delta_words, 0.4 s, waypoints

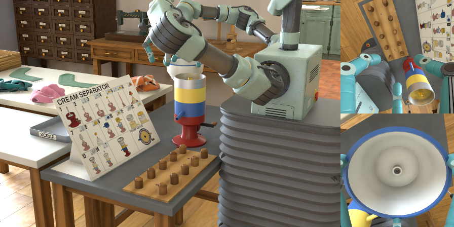R 66 416 1984, 0 100 0, 99 0 13, 142, tips 0 -91 140, 80 46 140, -79 45 140. L -20 293 1447, 0 100 0, -96 0 29, 67, tips 0 42 146, 36 -21 146, -36 -21 147. Base. Camera 675, 0 32 95, 100 0 0

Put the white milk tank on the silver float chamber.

R right 4 up 61 near 98 tipaway 0t500519507i472485509m529484510 L right 0 tipaway 0 open 1t500500500i500500500m500499500 B500500500
